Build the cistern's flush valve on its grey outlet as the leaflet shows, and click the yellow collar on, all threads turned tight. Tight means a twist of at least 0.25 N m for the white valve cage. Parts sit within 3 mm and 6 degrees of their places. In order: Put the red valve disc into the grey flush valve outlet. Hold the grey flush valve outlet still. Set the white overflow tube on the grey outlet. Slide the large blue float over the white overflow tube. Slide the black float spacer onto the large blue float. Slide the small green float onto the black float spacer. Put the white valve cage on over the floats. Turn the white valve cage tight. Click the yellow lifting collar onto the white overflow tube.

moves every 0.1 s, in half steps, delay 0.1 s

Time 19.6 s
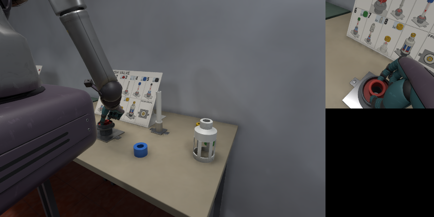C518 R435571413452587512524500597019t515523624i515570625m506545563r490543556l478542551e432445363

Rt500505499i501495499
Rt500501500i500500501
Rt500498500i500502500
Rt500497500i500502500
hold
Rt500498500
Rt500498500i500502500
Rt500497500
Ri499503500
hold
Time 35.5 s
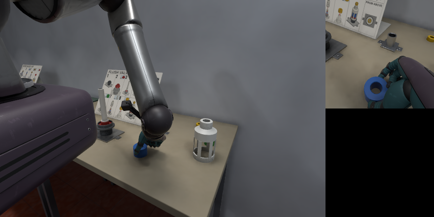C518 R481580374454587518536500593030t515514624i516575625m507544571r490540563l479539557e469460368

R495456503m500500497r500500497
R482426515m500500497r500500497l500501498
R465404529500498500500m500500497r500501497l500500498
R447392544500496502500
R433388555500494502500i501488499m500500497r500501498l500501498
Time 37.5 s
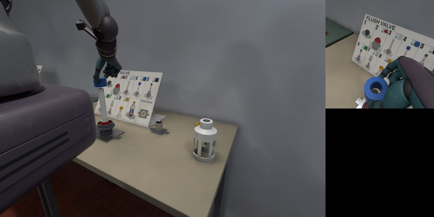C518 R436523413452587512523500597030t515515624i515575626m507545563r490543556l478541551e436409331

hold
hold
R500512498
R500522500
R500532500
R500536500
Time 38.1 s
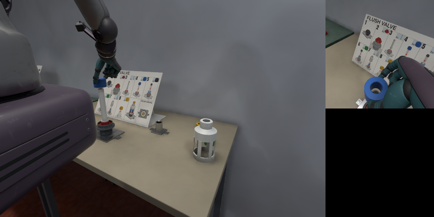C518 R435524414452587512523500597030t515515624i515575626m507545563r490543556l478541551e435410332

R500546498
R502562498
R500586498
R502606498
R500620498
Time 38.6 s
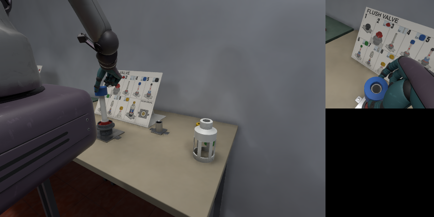C518 R435534414452587512523500597030t515515624i515575626m507545563r490543556l478541551e433416340

R502622498
R500610498
R500592498
R500568498
R501550496t500509499i501491498
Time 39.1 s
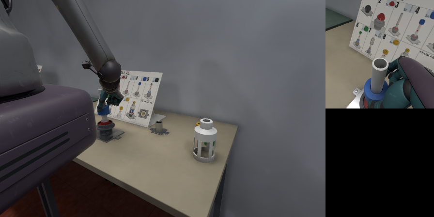C518 R435556414452587511523500597030t515515624i515575626m507545563r490543556l478541551e428434355

Rt500503500i500497500
R500516498t500499500i500501500
R500506498t500497500i500503500
Rt500495500i500505500
Rt500493500i500509500m500499505r500500503l500499502
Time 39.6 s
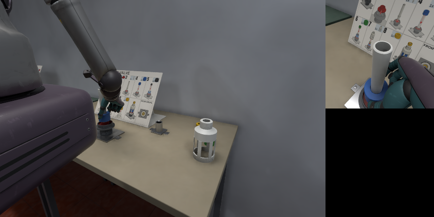C518 R435562414452587512523500597033t515513624i515577626m507545563r490543556l478541551e427439359

Rt500497500i500507500m500498507r500499504l501498506
Ri500503500m500498507r500498507
Rm500500506r500499504l500500502
Rm500501504r500501503l500500502
Rm500501503r500500502
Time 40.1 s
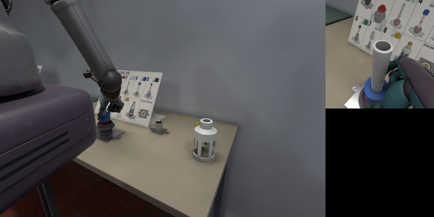C518 R435562414452587512523500597041t515508624i515585626m507543571r490541562l479540557e427440359

Rr500500502l501499503
hold
Rr500499501
Rr500499501
R505498497
R520490494
R537478488
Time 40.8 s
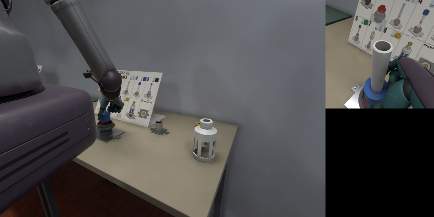C518 R435562414452587512523500597041t515508624i515585626m507543574r490540566l479539560e427439359

R554468477500502500500
R561462466500506500500t500503500i500497500
R548470459500518500500t500504500i501496500
R529480453500530500500t500503500i500498500
R508492446500542500500t500504500i500497500
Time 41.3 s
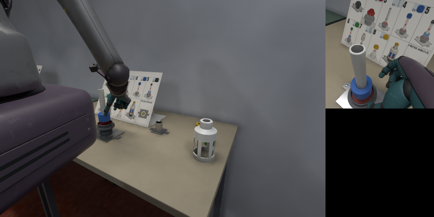C518 R445556409452587514528500596037t515511624i515582626m507543574r490540566l479539560e432434356

R495496439500548500500t499500500i500500499
R490500445500544500500t500499500i500501500
R490506451498536500500e404514471
R491508459498530500500e347556458
R489508465498526500500e299598438
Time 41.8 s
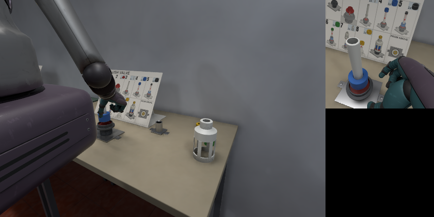C518 R444555399458587526554500584037t515511624i515583626m507543574r490540566l479539560e421432351

R484504468500526500500e269640405
R480500469502530500500e273664369
R474498468502534500500e307660345
R468500466504540499500e350622334
R463504465504546499500e398576341
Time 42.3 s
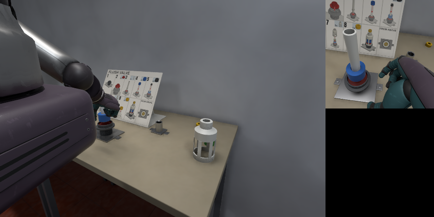C518 R441557393464587533569501572037t515511624i515583626m507543574r490540566l479539560e380456334

R455510464502550498500e432528352
R448514466502552500500e458494372
R444518467500554500500e481470400
R443520471500554500500e495448429
R442518475500554500500e512434466
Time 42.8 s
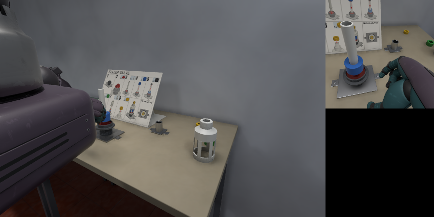C518 R432558387478587544590500545037t515511624i515583626m507543574r490540566l479539560e366464306

R443518479500554500500e523426499
R441518487500554498500e534424532
R440518493500554498500e541430556
R439518499500554500500e547442576
R438518505500554500500e548458588
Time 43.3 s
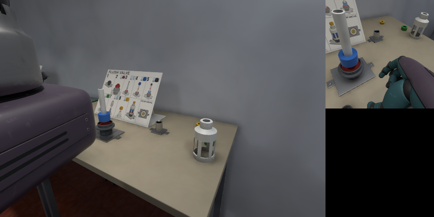C518 R421562384495587549600500509037t515511624i515583626m507543574r490540566l479539560e370450305

R438520511500554500500e549476597
R439520517500552500500e548494600
R440520522500552500500e544508598
R444518523500550500500e540522591
R453516520498542500500e531526574
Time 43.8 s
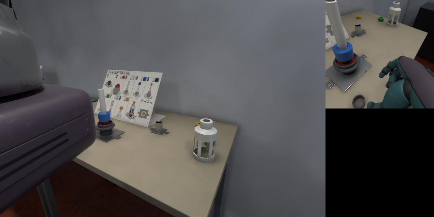C518 R409566387513587548596500474037t515511624i515583626m507543574r490540566l479539560e379446323

R466512515498532502500e525524557
R477508509500520502500e517516536
hold
R498504500500504500500
R500502498500502500500
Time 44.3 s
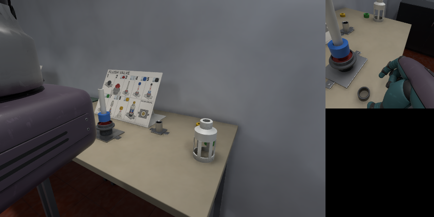C518 R403568389521587545590500457037t515511624i515583626m507543574r490540566l479539560e383450334

hold
hold
R507520508t500502500i500498500e506514518
R512538519t500505500i500495500e515530536
R518562531e526548559
R521574535t500504500e534560569
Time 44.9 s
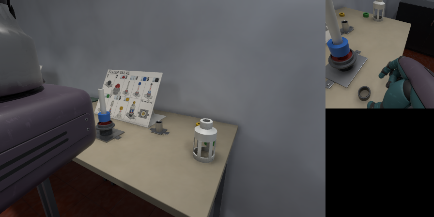C518 R404570390522587544590500456034t515513624i515580626m507543574r490540566l479539560e384452336

R519572533t500501500e538558568
R516560528e537550557
R511538517
hold
R503508503
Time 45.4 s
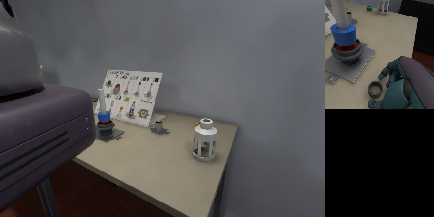C518 R407582396522587544590500456030t515516624i515578626m507543574r490540566l479539560e391462348

hold
hold
hold
Rt500506500i500493500
Rt500512500i500487500
Ri500487500
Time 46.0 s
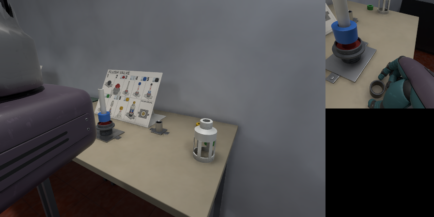C518 R407583397522587544590500456028t515517624i515576626m507543574r490540566l479539560e391463349

Rt500509500i500493500
Rt500501499i501496499
Rt500506498i501492497m500500499r500500499l500501499
Rt501510497i502487496m500500497r500500497l501500497
Rt501512497l501500497
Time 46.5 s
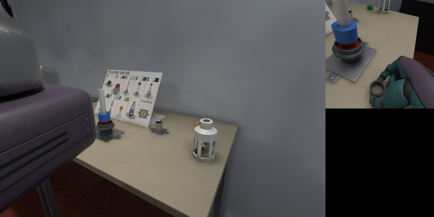C518 R407583397522587544590500456017t515523625i515567626m507544574r490540565l479539559e391463349

R502498498t501513497m500500497r500500497l501500497
R502480498m500500497r500500497l500500497
R502458498500498500500m500500497
R504436499500492500500t501512497m500500497r500500497l500500498
R508424502500484500500m500500497l500501498
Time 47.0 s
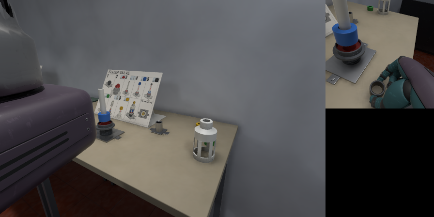C518 R407581397522587544590500456016t515524624i515567625m507544569r490540561l479539555e392461348

R512426501500472500500m500500497r500501497l500501498
R514432503500462500500
R516434503500454500500m500501497l500501498e504422454
R516432503500450500500r500501499e507420450
R518430504500450500500
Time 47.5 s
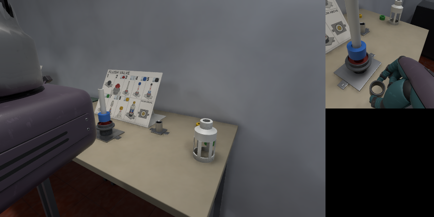C518 R408567398513587548597500474016t515524624i515567625m507544564r490541557l478540552e394446343

R518430504502450500500
R518430504502448500500r499501499l500501500
R518430504500448500500
R518430504500448500500
R519432506500448500500
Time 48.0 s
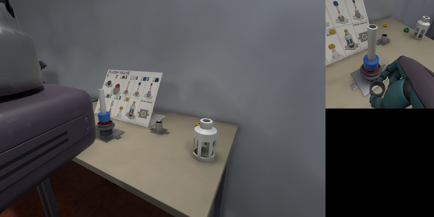C518 R411553399495587549600500509017t515524624i515567625m507545563r490542556l478542551e398430333

R519434506500450500500
R521438509500450500500e531446452
R525440509502450500500e532452456
R528442512502448500500
R533442515500448500500
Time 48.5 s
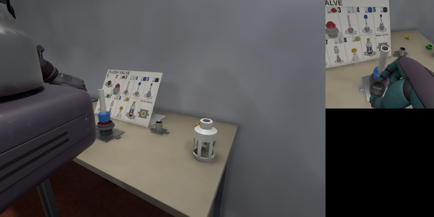C518 R414540401479587545591500542017t515524624i515567625m507545563r490542556l478542551e404418324

R541442519500448500500
R546444522498448500500
R548448525500448500500
R545456526500448498500
R545464526502448498500
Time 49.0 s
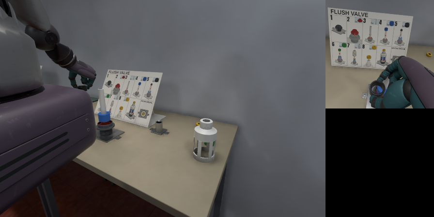C518 R421528405464587535571501571017t515524624i515567625m507545563r490542556l478542551e422408323

R545474528502448498500e645486519
R549484529502448500500e646498524
R551498530500450500500e651512529
R551510528500454500500e659528531
R544516524500462500500
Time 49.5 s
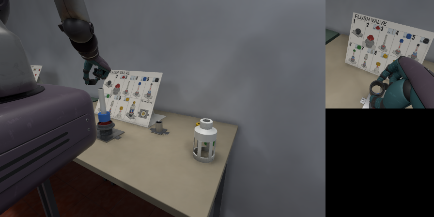C518 R429524410455587521542500591017t515524624i515567625m507545563r490542556l478542551e449406327

R535516520502470500500
R522510511
hold
hold
hold
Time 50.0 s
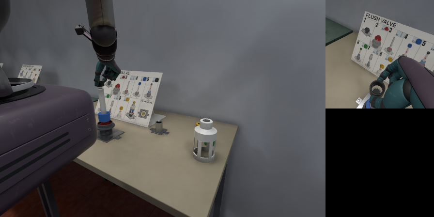C518 R435526414452587512525500597017t515524624i515567625m507545563r490542556l478542551e470411331

hold
hold
R500510500496500499500
R498520502494500499500
R498528502
R498536502496500499500
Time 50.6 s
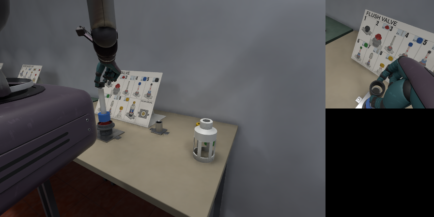C518 R435528414452587510524502597017t515524624i515567625m507545563r490542556l478542551e471412332

R500546500
R500562498
R500588498
R500608498
R500612498
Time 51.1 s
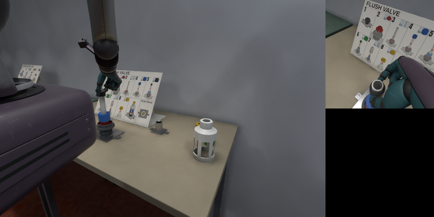C518 R435539414452587509524503597017t515524624i515567625m507545563r490542556l478542551e469417339

R500600498
R500578498
R501556496t501509498i501492498r500501500
R501534496t500503500i500497500
Rt500499500i500501500r500499500
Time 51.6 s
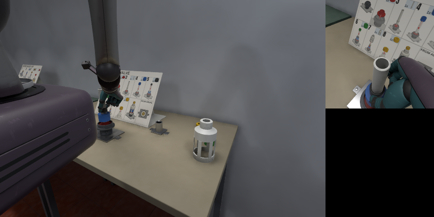C518 R435556414452587509524503597017t515524624i515567625m507545563r490543556l478542551e467429352

Rt500497500i500503500r500499500
Rt500495500i500505500
Rt500493500i500508500m500499505r500500503l501498502
Rt500497500i500506500m500498507r500499504l500499503
Rm500498507r500499507l501498506
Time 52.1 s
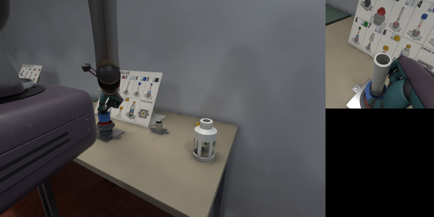C518 R435557414452587509524503597027t515517624i515574626m507544566r490542558l478541552e467430353

Rm499500506l500500504
Rr500500504l500500502
Rm500501503r500500502l500500502
Rr500500502
hold
Rl501500501
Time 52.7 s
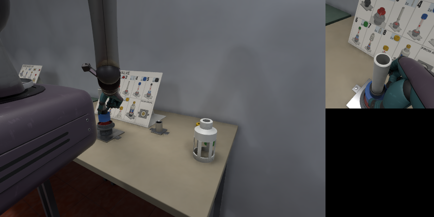C518 R435557414452587509524503597027t515518624i515576625m507544574r490541566l478540559e467430353

hold
R502500498
R517490496l500499501
R537480492
R568468488e560476460
R594460490500498500500t500494500i500506500e590478444
R616468503500494500500t500490500i500509500
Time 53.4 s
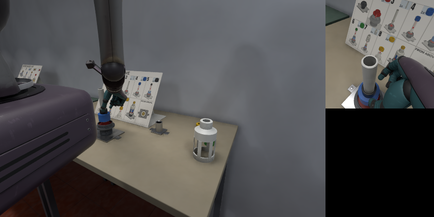C518 R441554413452587509524503597028t515517624i515576625m507544574r490541566l479539560e471429350

R627480518500492500500i500508500
R620492524502492500500
R604500523500492500500
R590504520502492500500
R594504520502494498500e701686366
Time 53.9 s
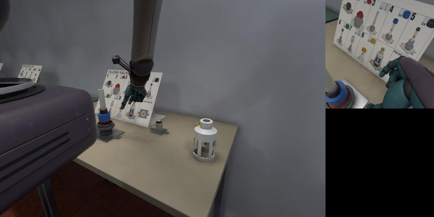C518 R462551416451587506519504598042t515508624i515585626m507544574r490541566l479539560e500434337

R618500522504496499500e673714356
R638500516504494499500e621704367
R645508501504490501500e582690379
R646516489503488503500
R644524480503488503500
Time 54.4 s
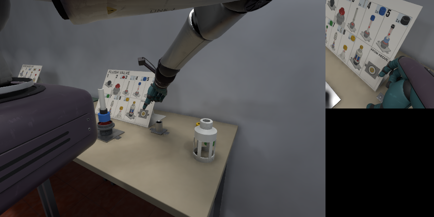C518 R486552419452588505514502599042t515508624i515585626m507544574r490541566l479539560e531471312

R643528474502488500500
R641530471502488500500e504592456
R640530467502486500500e499580469
R638530460502486500500e495572474
R637530454502486500500e493556484
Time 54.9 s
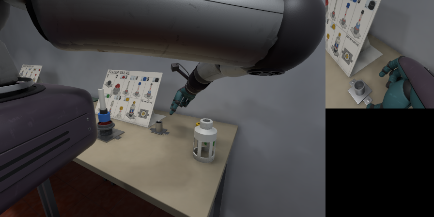C518 R514557414451587502506501600042t515508624i515585626m507544574r490541566l479539560e534493300

R634530447502488500500e494542490
R631530443502488500500e494534501
R627530436500490500500e493528503
R621530432500490500500
R614528429500490500500
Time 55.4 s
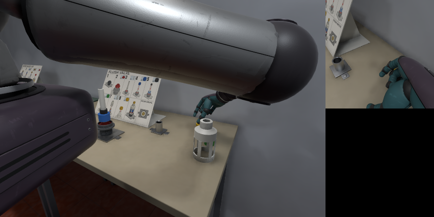C518 R540563403450587499498501600042t515508624i515585626m507544574r490541566l479539560e533502298

R598524433500490500500
R576520443
R552514460
R528508475500498498500
hold
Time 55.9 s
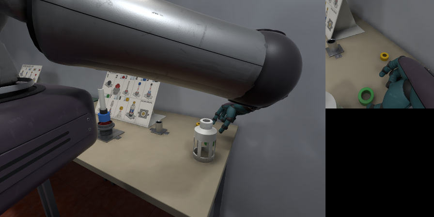C518 R557567392450587496493500600042t515508624i515585626m507544574r490541566l479539560e532504301

R503502495
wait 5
R498500500
hold
hold
R488518499t500503500i500499500
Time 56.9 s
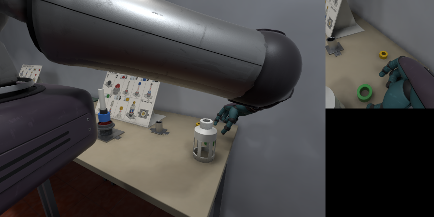C518 R558567391451587496493500600042t515508624i515585626m507544574r490541566l479539560e532504301

R477538501t500507500i500495500m500500499r500500499l500501499
R467562501t500504500i500496500m499500500r500499500l501500500e492538492
R461574500t500504500i500497500
R461572500t500499500m500500501r500500501
R467558499t500499500
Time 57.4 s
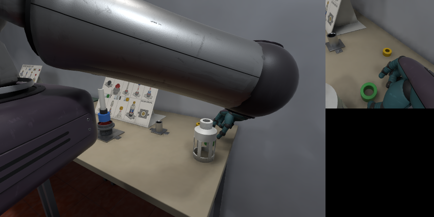C518 R554575391451587496493500600035t515513624i515581626m506544574r490540566l479539560e531509300

R478538499t500499500
hold
hold
hold
hold
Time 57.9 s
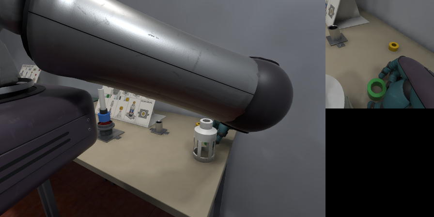C518 R550582391451587496493500600035t515512624i515581626m506544574r490540566l479539560e530513299

Rt500506500i500494500
Rt500512500i500488500
Rt500512500i500488500
Rt500509500i500494500
Rt500501500
Rt500504499i501491498m500500498r500500498l500501498
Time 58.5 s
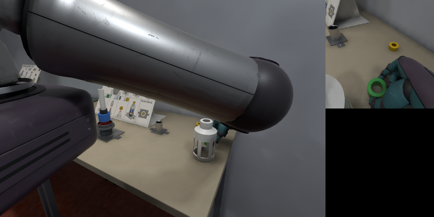C518 R550582391451587496493500600023t515521625i515573626m506544574r490540566l479539560e530513299

Rt501509498i502487497m500500497r500500497l500500497
Rt501511497m500500497r500500497
R498498500t501514497i501488497m500500497r500500497l501500497
R498482500m500500497r500500497
R498458500t501513498m500500497r500500497l501501498
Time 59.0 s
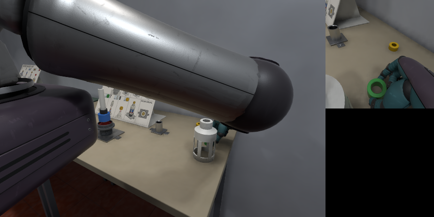C518 R550582391451587496493500600022t515520624i515571625m506544570r490540562l479539556e530513299

R494426501t501512498i502487498m500500497r500500497l500500498
R485398501500502500500e519454459
R469382503500504500500t501513498m500500497r500501497l500500498
R450378505500506500500
R422390512500508502500m500500497l500501498
